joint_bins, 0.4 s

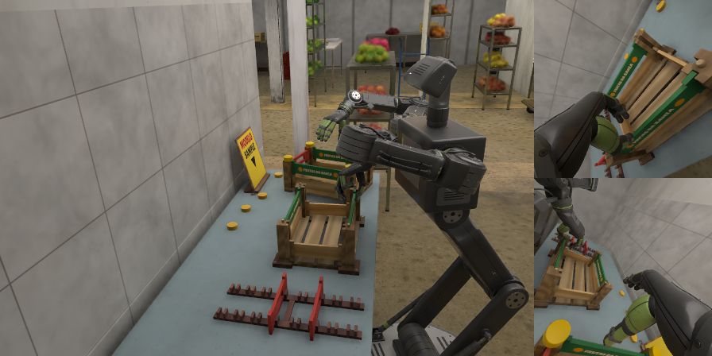R joints 90 124 -74 127 142 -56 -48, 280 -366 276, 30 28 -91, 67 62 41, 96, tips 15 -12 123, 21 106 124, 4 106 125, -13 107 122, -28 104 102. L joints 111 1 -94 133 74 -104 101, 296 -10 185, 13 35 -93, -94 35 0, 26, tips 16 -26 124, 24 -67 125, 7 -67 125, -10 -41 60, -22 -41 53. Torso joints 430. Base. Camera 618 1231 804, -3 -92 -39, -100 7 -7

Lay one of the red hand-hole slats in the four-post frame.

128 128 128 128 128 128 128 255 128 128 128 128 128 128 128 128 128 128 128 128 128 128 128 138 195 119 136 117 157 77 70 128 127 128 128 129 128 128 128 128 128 128 129 129 130 131 127 128 128 128
